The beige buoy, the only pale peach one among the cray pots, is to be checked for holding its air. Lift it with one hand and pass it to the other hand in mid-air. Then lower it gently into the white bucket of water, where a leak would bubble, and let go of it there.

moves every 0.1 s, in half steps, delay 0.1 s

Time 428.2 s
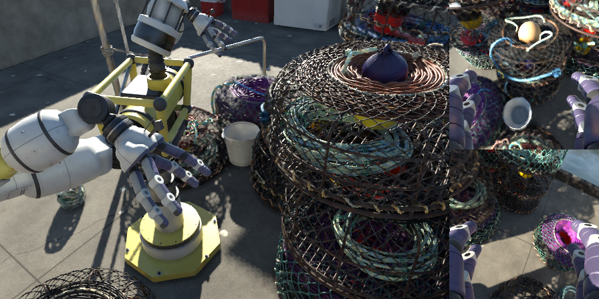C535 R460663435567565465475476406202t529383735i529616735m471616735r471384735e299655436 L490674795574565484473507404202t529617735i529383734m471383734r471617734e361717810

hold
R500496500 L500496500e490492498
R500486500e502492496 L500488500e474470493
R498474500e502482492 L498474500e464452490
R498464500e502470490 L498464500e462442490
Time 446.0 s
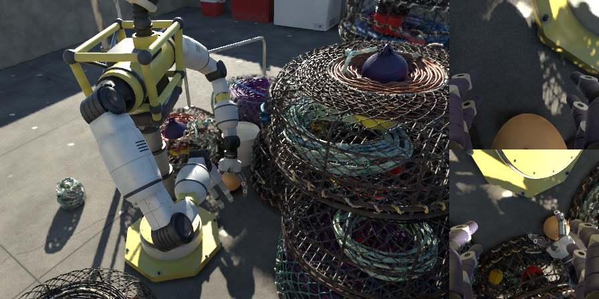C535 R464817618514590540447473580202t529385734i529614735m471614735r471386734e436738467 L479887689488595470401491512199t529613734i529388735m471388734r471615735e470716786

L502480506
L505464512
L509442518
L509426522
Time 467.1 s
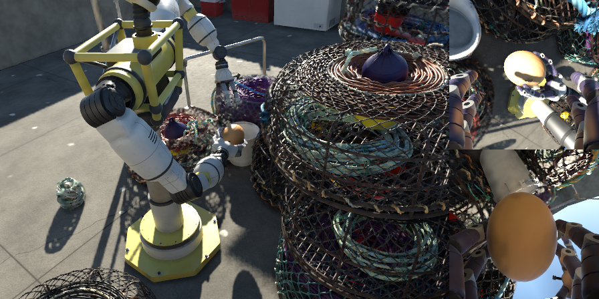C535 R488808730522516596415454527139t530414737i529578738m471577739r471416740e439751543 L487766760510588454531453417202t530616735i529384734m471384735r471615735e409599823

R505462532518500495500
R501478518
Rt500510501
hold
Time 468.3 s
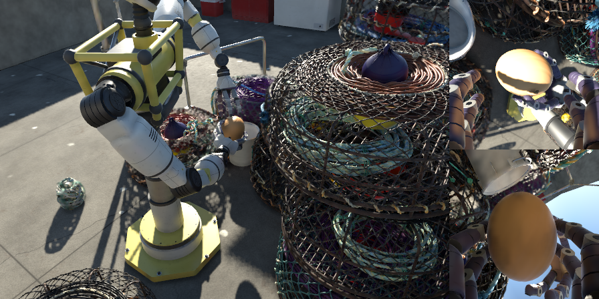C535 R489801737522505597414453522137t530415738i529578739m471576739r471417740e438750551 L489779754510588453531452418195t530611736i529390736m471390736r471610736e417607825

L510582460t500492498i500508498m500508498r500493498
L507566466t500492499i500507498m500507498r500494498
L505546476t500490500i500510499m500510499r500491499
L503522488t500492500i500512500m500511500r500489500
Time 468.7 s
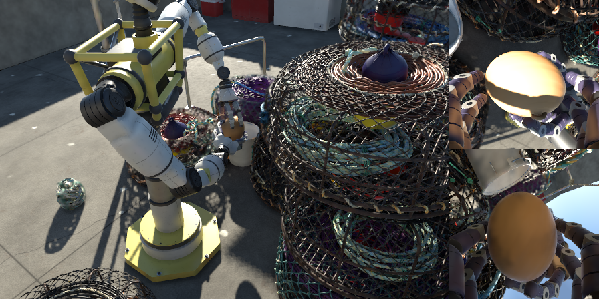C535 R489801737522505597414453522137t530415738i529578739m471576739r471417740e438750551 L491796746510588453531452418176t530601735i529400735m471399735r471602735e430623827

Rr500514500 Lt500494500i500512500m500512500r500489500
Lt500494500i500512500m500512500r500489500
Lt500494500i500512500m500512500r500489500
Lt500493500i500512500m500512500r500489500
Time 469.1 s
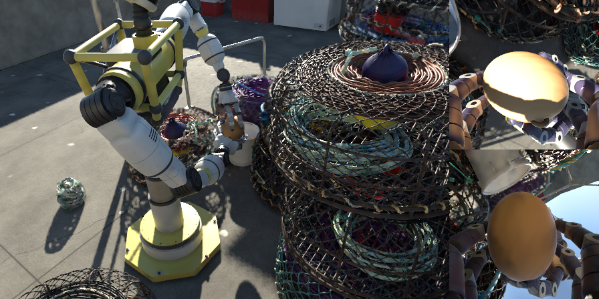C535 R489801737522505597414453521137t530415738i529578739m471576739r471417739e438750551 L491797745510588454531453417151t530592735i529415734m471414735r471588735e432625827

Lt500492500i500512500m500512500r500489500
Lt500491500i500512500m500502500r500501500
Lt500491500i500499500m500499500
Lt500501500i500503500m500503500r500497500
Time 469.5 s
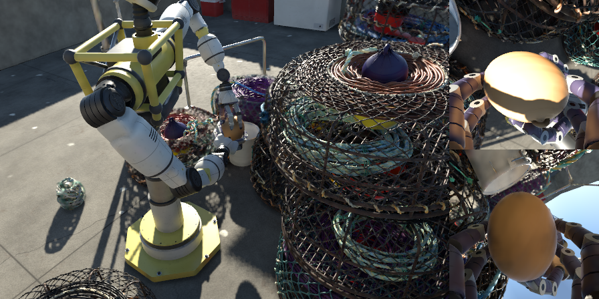C535 R489801737522505597414453521137t530415738i529577739m471576739r471417739e438750551 L491797745510588454531453417133t530583735i529424734m471421734r471584735e432625827

Lt500492501i500518500m500518500r500481501
Lt500483500i500533498m500533498r500468499
Lt500476499i500539496m500539496r500461498
hold
Rt499512501 Lr500459498
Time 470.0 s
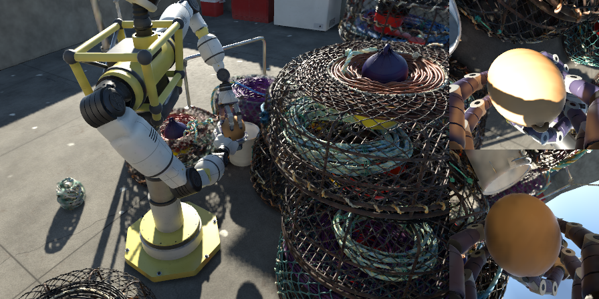C535 R489801736522505597414453521141t531413738i529579738m471577739r471415739e438750551 L491797745510588454531453417133t531583735i529424734m471423734r471585735e432625827

Lm500538497
hold
Rt499510501
Rt500526496i500470494m500476495r500530495
hold
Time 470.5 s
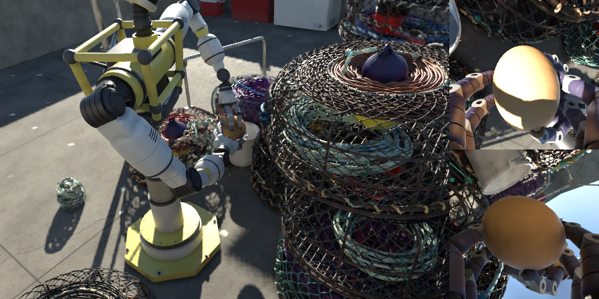C535 R489801737522505597414453521133t529417738i529575739m471573739r471419739e438750551 L491797745510588454531453417125t530579735i529428735m471427735r471581735e432625827

R498500500t500519499i500478498m500483498r500521498
R498500498t500505502i500492502m500494502r500506502
R498500494t500496503i500501503m500502503r500496503
R498500492t500495502i500504502m500504502r500495503
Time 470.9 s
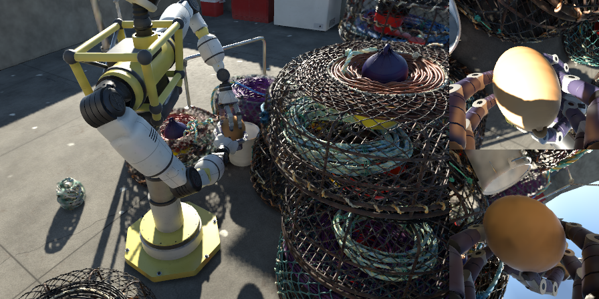C535 R489801737522505597414453522132t530418737i529575737m471573738r471420737e438750552 L491797745510588454531453417123t530578735i529430735m471428735r471580735e432625827

R498500492t499494501i500505501m500506501r500494502
R498500490t499481498i500522499m500522499r500478499
R497500486t500471497i500530498m500531498r500473497
R493498472t500476497i500530497m500531497r500477496
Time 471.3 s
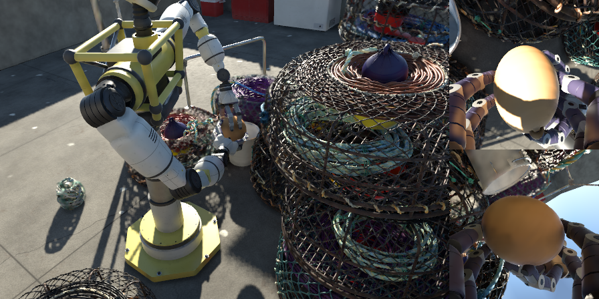C535 R489801735522505597414453521164t529401737i529591739m471589739r471402739e438751549 L491797745510588454531453417122t530578735i529430735m471428735r471580735e432625827

R490498456i500519497m500520497r500488497
R485498431m500510498r500494498
R484496417i500503498m500504498 L500498502
R480496407m500502499r500498499 L503500518506498500500
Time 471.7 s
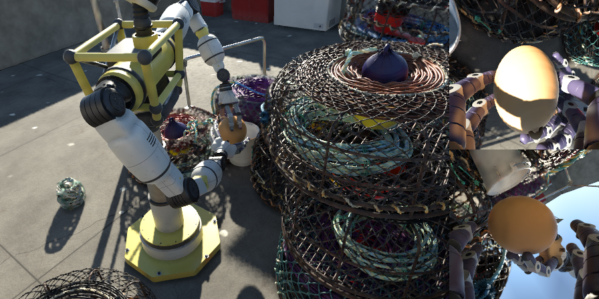C535 R486800723522506597414453522202t529383735i529615736m471615736r471385736e436753538 L491797745510588454531453417122t530577735i529430735m471428735r471580735e432625827

R478496411i500501499e492504408 L508502536512498499500
R481498427e495500426 L512504557516500499500e494486500
R486500445e496498446 L513506573520498499500
R493500472e501498474 L518508585524498497500
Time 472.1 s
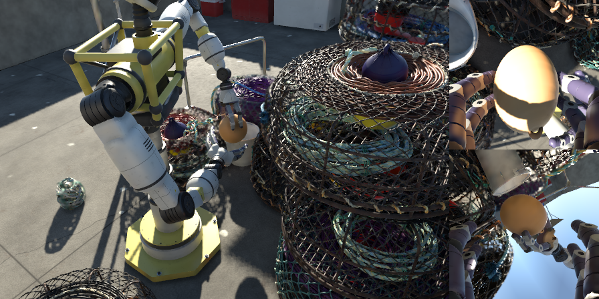C535 R482799705523506597415453523202t529383735i529616734m471616735r471384735e432756518 L493799755512592463531461413121t530577735i529430735m471428735r471579735e432624827

Re504498492 L520510593528498497500
R500498502 L520510595528498497500
L520510595530498497500
R500500500 L520508595530496497500
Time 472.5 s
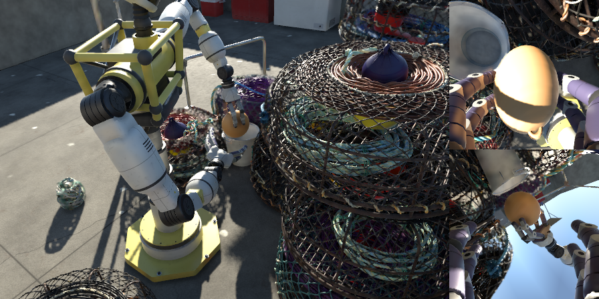C535 R481799703522505597414453521202t529383735i529616734m471616735r471384735e431755514 L497802776514597482532478408121t530577735i529430735m471428735r471579735e432621827

L522510595530496497500
L520512595530498495500
L520512595530498495500
L518510591528498497500
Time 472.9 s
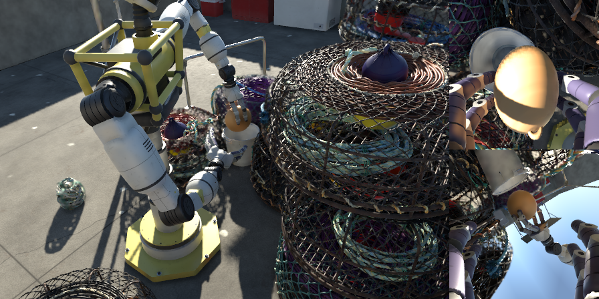C535 R481799703522504598414453521202t529383735i529616734m471616735r471384735e432755514 L502805795516599500533495406121t530577735i529430735m471428735r471579735e432623827

L517510581526498497500
L513506567522498497500
L510504550518498499500
L507500528
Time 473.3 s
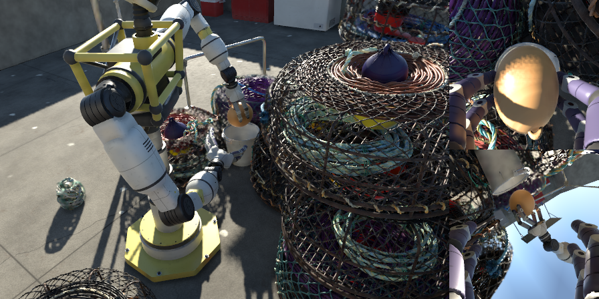C535 R481799703522505598414453521202t529383735i529616734m471616735r471384735e432755514 L506808815518596520535512407121t530577735i529430735m471428735r471580735e433627827

hold
hold
hold
hold
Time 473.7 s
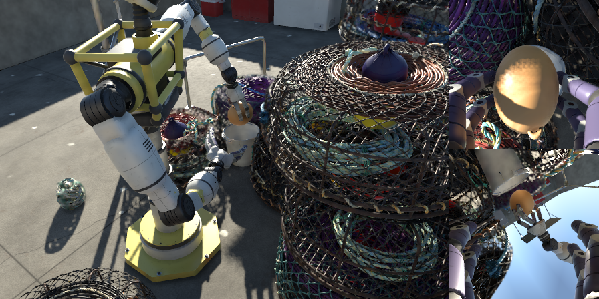C535 R481799703522504598414453521202t529383735i529616734m471616735r471384735e432755514 L506808817518596522535515408121t530577735i529431735m471428735r471580735e434628827

hold
L498496498
L498494498
hold
hold
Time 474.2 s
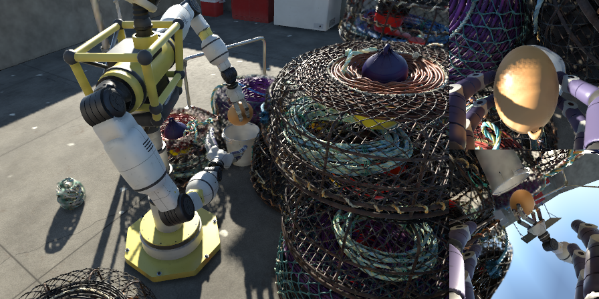C535 R481799703522504598414453521202t529383735i529616734m471616735r471384735e432755514 L506808817518596523535515408121t530577735i529431735m471428735r471580735e434628827

L500498498
hold
L500514500498500500500
L502542502494500502500
L502572504490500504500
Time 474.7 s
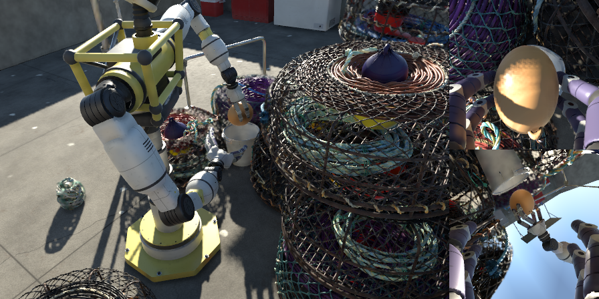C535 R481799703522504598414453521202t529383735i529616734m471616735r471384735e432755514 L506809817518596522535515408121t530577735i529430735m471428735r471580735e434629827

L502590506486500503500
L500598506484502503500
L500602506486502503500
L500604506490500502500
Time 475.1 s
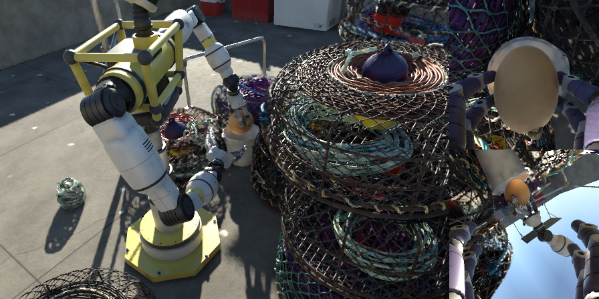C535 R481799703522505597414453521202t529383735i529616734m471616735r471384735e432755514 L507826817515598513535507406121t530577735i529431735m471428735r471580735e440643826

L500604504494500500500
L500604504498500500500
L500604502e531590473
L500600502
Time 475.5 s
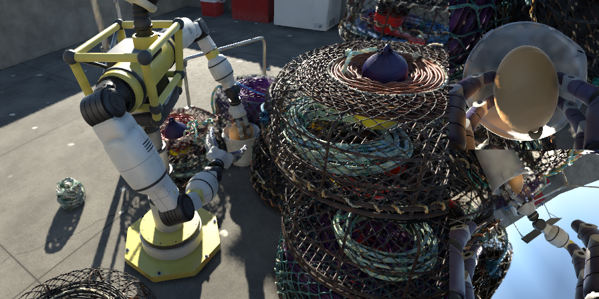C535 R481799703522505597414453521202t529383735i529616734m471616735r471384735e432755514 L507853817513599503534499406121t530577735i529431735m471428735r471580735e445663823

L500592502
L496576502
L500554502
L500536504
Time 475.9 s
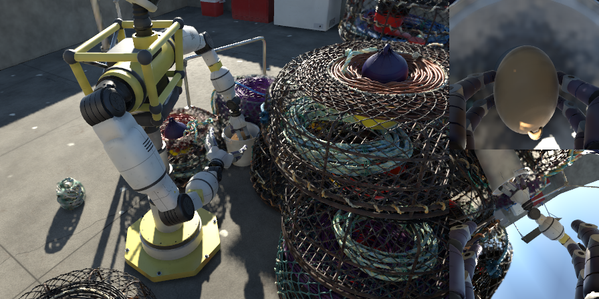C535 R481800703522505597414453521202t529383735i529616734m471616735r471384735e432755514 L507874817513599503534499406121t530577735i529431735m471428735r471580735e451681816

L500528502
L500526500
L500524502
L500522500
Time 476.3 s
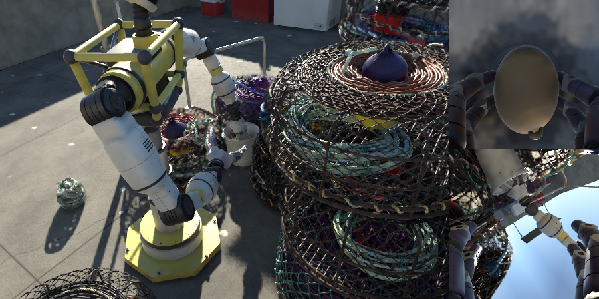C535 R481799703522504598414453521202t529383735i529616734m471616735r471384735e432755514 L507880818513599505534500406121t530577735i529431735m471428735r471579735e452688813

hold
L498508498t500477499i500539494m500539494r500457495
Lt500474498
hold
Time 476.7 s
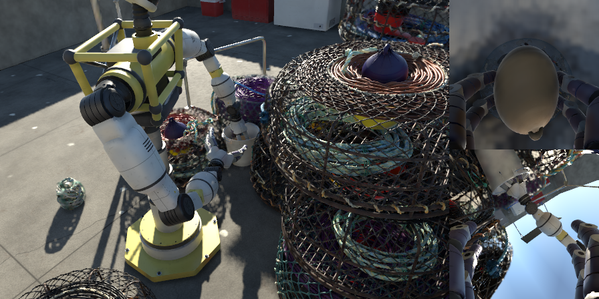C535 R481799703522504598414453521202t529383735i529616734m471616735r471384735e432755514 L507882818513599505534500406120t530577735i529431734m471429735r471579735e452689812

Lt500478499i500533496m500534496r500463497
L498506498t500495502i500511501m500512501r500483501
L498504498t500511501i500485501m500487501r500507501
L498500498t500513500i500476500m500478500r500515500
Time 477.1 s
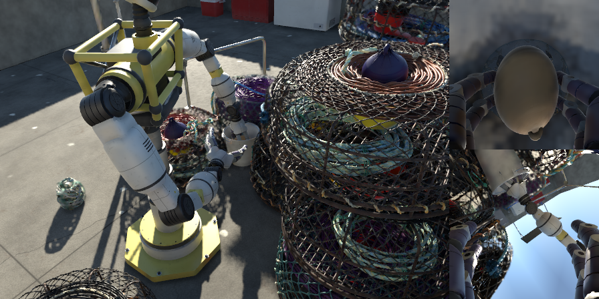C535 R481799703522504598414453521202t529383735i529616734m471616735r471384735e432755514 L507882818513599505534500406120t530577735i529431735m471429735r471579735e452689812

L498494498t499509499i500483499m500485499r500508499
L500480500t499510499i500485498m500485498r500510499
L498464504i500492500m500487498r500507500
L496456502t500507500i500495500m500486498r500507500
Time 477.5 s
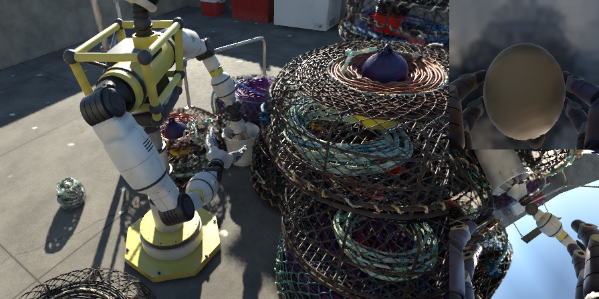C535 R481799703522504598414453521202t529383735i529616734m471616735r471384735e432755514 L507880817513599505534500406156t529591735i529409734m471413735r471590735e451688813

L496446504t500505500i500495500m500486498r500506500
L496434504i500497500m500487497r500505499
L496424504t500504500i500495500m500484497r500505500
L494416502m500486497
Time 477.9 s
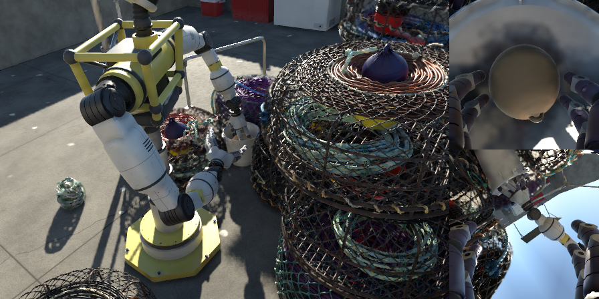C535 R481799703522504598414453521202t529383735i529616734m471616735r471384735e432755514 L507869817514599506534501406171t529599735i529402735m471402735r471599735e449677818

L494408502t500506500i500493500m500484497r500506500
L492404498m500487498
L490402492502500500500t500508500i500491500m500485498r500508500
L485402485506500500500
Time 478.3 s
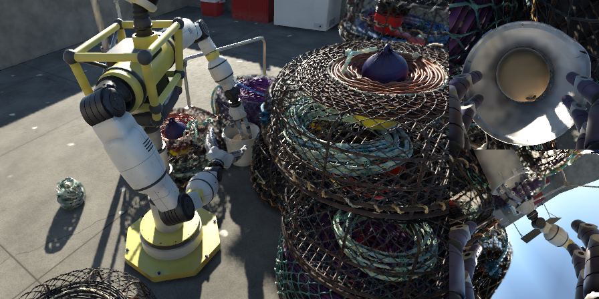C535 R481799703522504598414453521202t529383735i529616734m471616735r471384735e432755514 L507849817514599506534501406185t529606734i529394735m471388733r471605735e444660823

L483402477510500498500t500508500i500492500m500497501r500509500
L481406475512500499500t500506500i500494500m500504503
L479408475512498499500m500505503
L481414477510498498500
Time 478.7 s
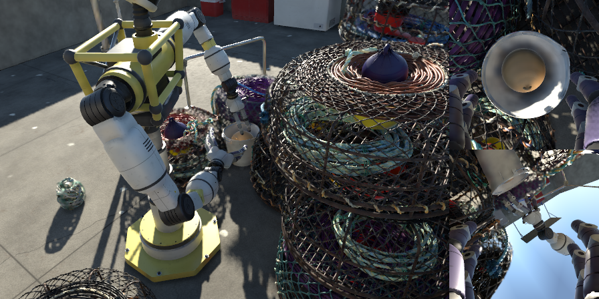C535 R481799703522504598414453521202t529383735i529616734m471616735r471384735e432755514 L504828814516598514534508406202t529616734i529384734m471379733r471616734e439642826

L485426479508500498500
L489440483508500498500m500501500e476460503
L492462490
hold
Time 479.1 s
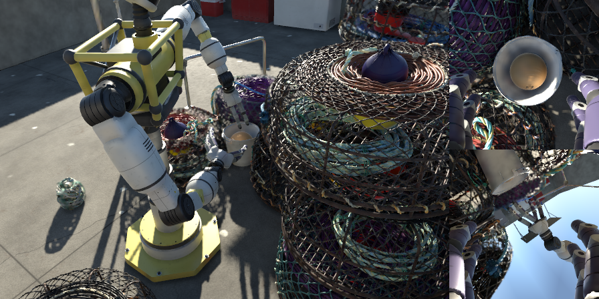C535 R481799703522504598414453521202t529383735i529616734m471616735r471384735e432755514 L500811810518596522535515408202t529617734i529383734m471383735r471617735e434630827

L496498500
hold
L500498500500500500500
hold
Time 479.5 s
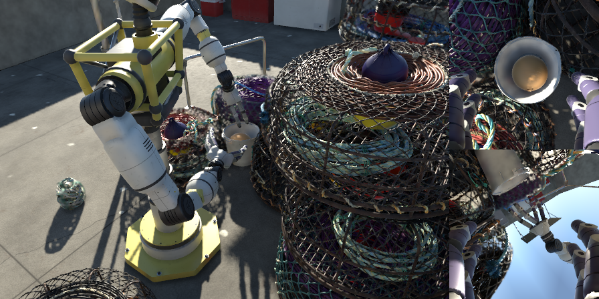C535 R481799703522504598414453521202t529383735i529616734m471616735r471384735e432755514 L500809809518596523535515408202t529617734i529383734m471383735r471617735e433629827

hold
hold
hold
L500502500
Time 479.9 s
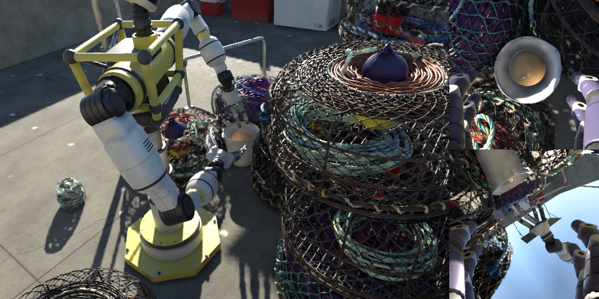C535 R481799703522504598414453521202t529383735i529616734m471616735r471384735e432755514 L500809809518596523535515408202t529617734i529383734m471383735r471617735e433629827

hold
L500502500
hold
hold
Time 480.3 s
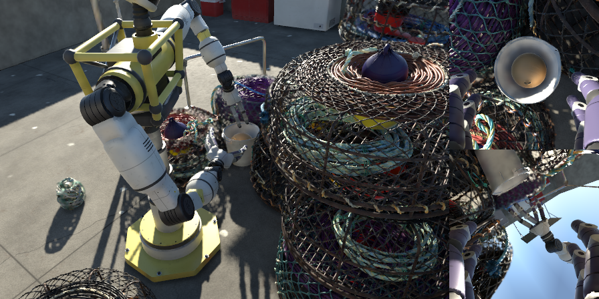C535 R481799703522504598414453521202t529383735i529616734m471616735r471384735e432755514 L500809809518596523535515408202t529617734i529383734m471383735r471617735e434629827

hold
hold
hold
hold
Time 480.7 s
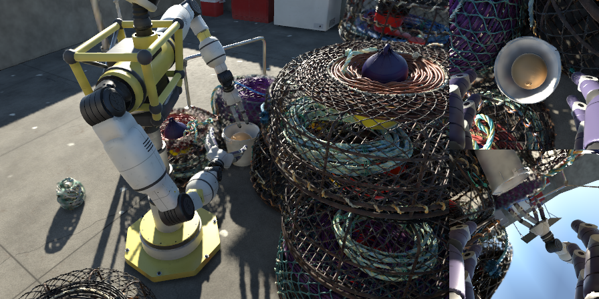C535 R481799703522504598414453521202t529383735i529616734m471616735r471384735e432755514 L500809809518596523535515408202t529617734i529383734m471383735r471617735e434629827

hold
hold
hold
hold
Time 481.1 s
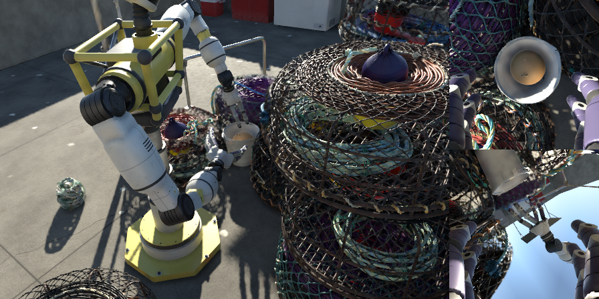C535 R481799703522504598414453521202t529383735i529616734m471616735r471384735e432755514 L500809809518596523535515408202t529617734i529383734m471383735r471617735e434629827

hold
hold
hold
hold
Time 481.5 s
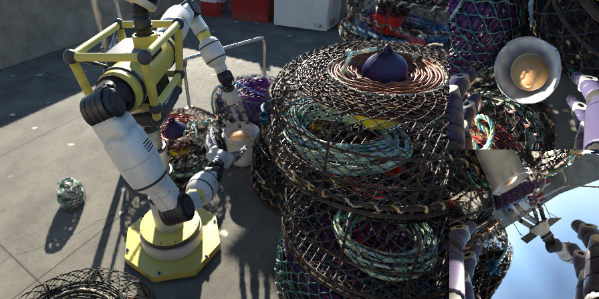C535 R481799703522504598414453521202t529383735i529616734m471616735r471384735e432755514 L500809809518596523535515408202t529617734i529383734m471383735r471617735e434629827

hold
hold
hold
hold
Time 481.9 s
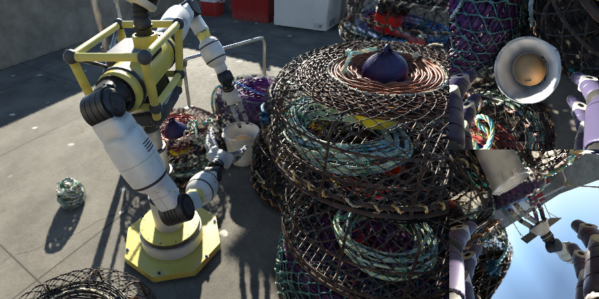C535 R481799703522504598414453521202t529383735i529616734m471616735r471384735e432755514 L500809809518596523535515408202t529617734i529383734m471383735r471617735e434629827

hold
hold
hold
hold
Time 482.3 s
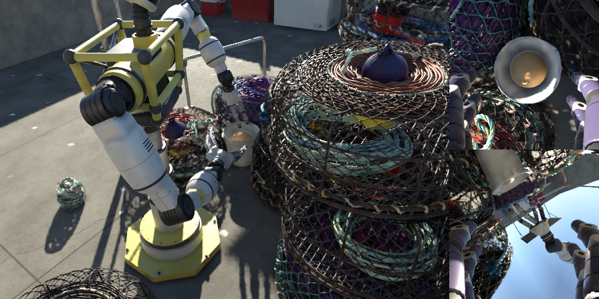C535 R481799703522504598414453521202t529383735i529616734m471616735r471384735e432755514 L500809809518596523535515408202t529617734i529383734m471383735r471617735e434629827

hold
hold
hold
hold
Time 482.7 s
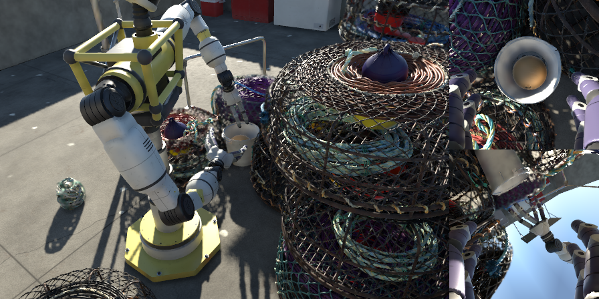C535 R481799703522504598414453521202t529383735i529616734m471616735r471384735e432755514 L500809809518596523535515408202t529617734i529383734m471383735r471617735e434629827

hold
hold
hold
hold
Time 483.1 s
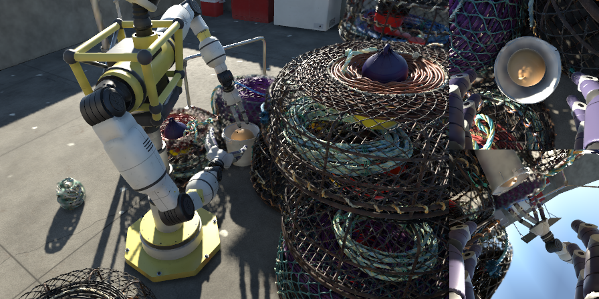C535 R481799703522504598414453521202t529383735i529616734m471616735r471384735e432755514 L500809809518596523535515408202t529617734i529383734m471383735r471617735e434629827

hold
hold
hold
hold
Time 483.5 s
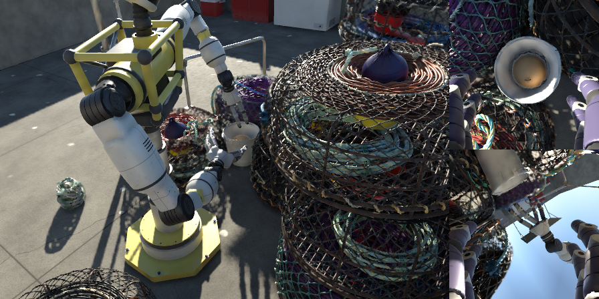C535 R481799703522504598414453521202t529383735i529616734m471616735r471384735e432755514 L500809809518596523535515408202t529617734i529383734m471383735r471617735e434629827

hold
hold
hold
hold
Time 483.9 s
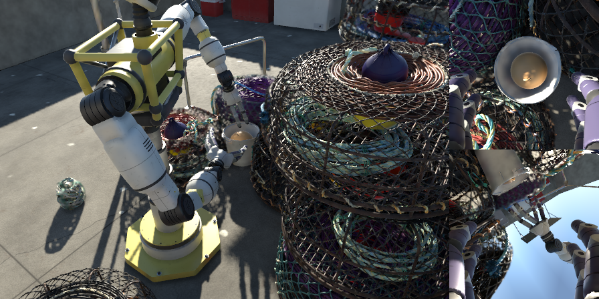C535 R481799703522504598414453521202t529383735i529616734m471616735r471384735e432755514 L500809809518596523535515408202t529617734i529383734m471383735r471617735e434629827

hold
hold
hold
hold
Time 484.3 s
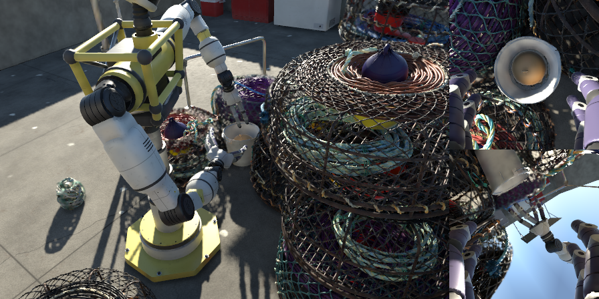C535 R481799703522504598414453521202t529383735i529616734m471616735r471384735e432755514 L500809809518596523535515408202t529617734i529383734m471383735r471617735e434629827

hold
hold
hold
hold
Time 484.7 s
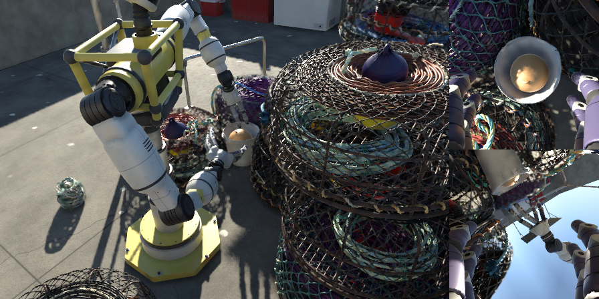C535 R481799703522504598414453521202t529383735i529616734m471616735r471384735e432755514 L500809809518596523535515408202t529617734i529383734m471383735r471617735e434629827

hold
hold
hold
hold
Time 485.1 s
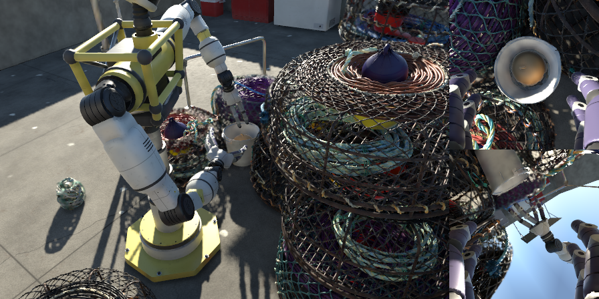C535 R481799703522504598414453521202t529383735i529616734m471616735r471384735e432755514 L500809809518596523535515408202t529617734i529383734m471383735r471617735e434629827

hold
hold
hold
hold
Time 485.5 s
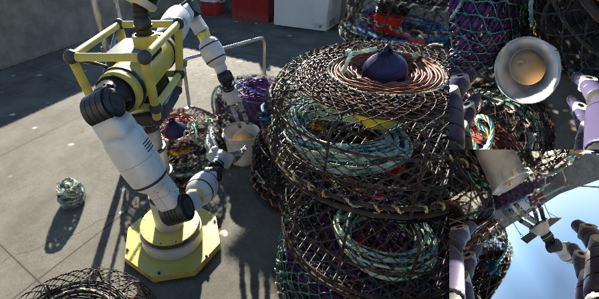C535 R481799703522504598414453521202t529383735i529616734m471616735r471384735e432755514 L500809809518596523535515408202t529617734i529383734m471383735r471617735e434629827

done
